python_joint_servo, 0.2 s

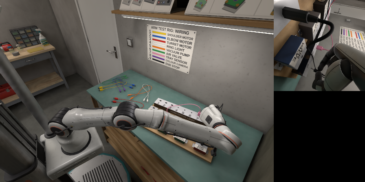R joints 43 68 40 45 95 153, 828 -363 92, 90 4 -43, -3 100 3, 0, tips 27 53 154, 26 79 158, 9 64 88, -14 62 79, -31 60 72. Torso joints 504. Base. Camera 169 -606 731, 38 70 -60, 85 -52 -7
arm.servo_j([0.746, 1.188, 0.693, 0.781, 1.663, 2.669])
arm.gripper.move(0.000)
arm.move_thumb(0.027, 0.053, 0.154)
arm.move_index(0.026, 0.079, 0.158)
arm.move_middle(0.009, 0.064, 0.088)
arm.move_ring(-0.014, 0.062, 0.079)
arm.move_little(-0.031, 0.060, 0.072)
torso.move(0.504)
base.move(0.000, 0.000, 0.000)

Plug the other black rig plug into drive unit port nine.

arm.servo_j([0.751, 1.197, 0.703, 0.809, 1.661, 2.622])
arm.move_thumb(0.027, 0.056, 0.153)
arm.move_index(0.027, 0.074, 0.155)
arm.move_ring(-0.015, 0.062, 0.079)
